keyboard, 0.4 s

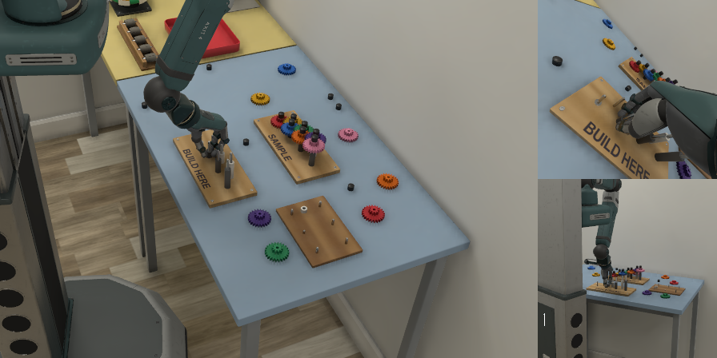R -82 1065 1267, 0 100 0, 88 0 48, 6, tips 15 35 125, 24 57 125, 6 56 125. Base. Camera 1096, 4 67 74, 100 -6 0

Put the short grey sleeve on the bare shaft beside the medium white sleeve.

> r1 x2 thumb -1 -7 2 index 1 3 1 middle 0 2 1
